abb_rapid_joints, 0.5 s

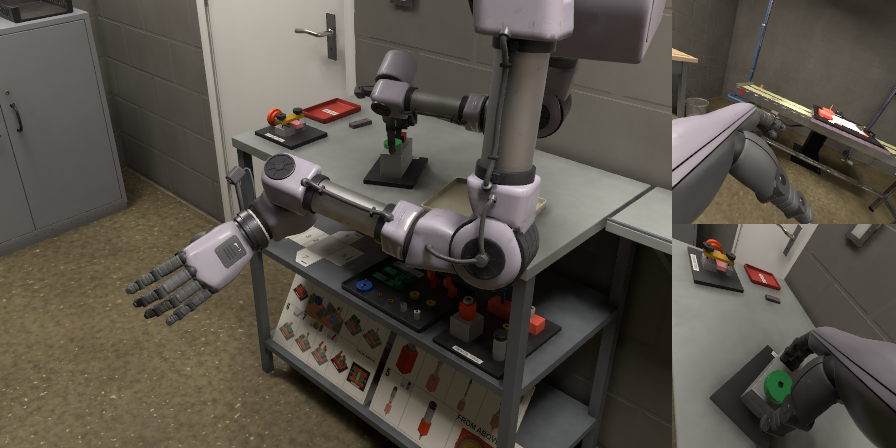R joints 4 1 88 -34 -80 73, 453 -375 100, 0 0 -100, 34 -94 0, 75, tips 15 1 125, 25 92 126, 5 90 125, -11 40 66, -27 38 59. L joints -6 9 107 126 66 -47, 492 392 176, 81 27 -51, 24 -96 -12, 96, tips 15 12 123, 26 -105 124, 5 -106 125, -16 -106 122, -40 -102 103. Torso joints 647. Base. Camera -154 1020 734, 42 -76 -49, -89 -46 -4
T_ROB_R: MoveAbsJ [4.2,1.2,87.9,-33.8,-79.9,72.6], vmax, fine, tool0;
T_ROB_R: g_MoveTo 75.0;
T_ROB_R: Set_thumb [14.8,1.3,124.6];
T_ROB_R: Set_index [24.6,92.2,125.6];
T_ROB_R: Set_middle [5.0,90.4,125.2];
T_ROB_R: Set_ring [-11.3,40.0,66.0];
T_ROB_R: Set_little [-27.1,37.7,59.3];
T_ROB_L: MoveAbsJ [-6.4,9.0,107.2,126.1,66.4,-47.3], vmax, fine, tool0;
T_ROB_L: g_MoveTo 96.0;
T_ROB_L: Set_thumb [15.0,12.0,123.1];
T_ROB_L: Set_index [25.9,-105.4,124.4];
T_ROB_L: Set_middle [5.0,-106.2,125.3];
T_ROB_L: Set_ring [-16.1,-106.4,121.7];
T_ROB_L: Set_little [-39.7,-102.0,103.2];
Set_torso [647.2];
Set_base [0.0,0.0,0.0];

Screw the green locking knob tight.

T_ROB_R: MoveAbsJ [-7.7,-0.7,106.9,-37.4,-74.9,66.1], vmax, fine, tool0;
T_ROB_R: g_MoveTo 76.4;
T_ROB_R: Set_thumb [14.9,0.8,124.6];
T_ROB_R: Set_index [24.8,92.6,125.6];
T_ROB_R: Set_middle [5.0,93.6,125.3];
T_ROB_R: Set_ring [-11.6,40.7,65.3];
T_ROB_R: Set_little [-27.4,37.8,58.7];
Set_base [0.2,0.0,0.0];
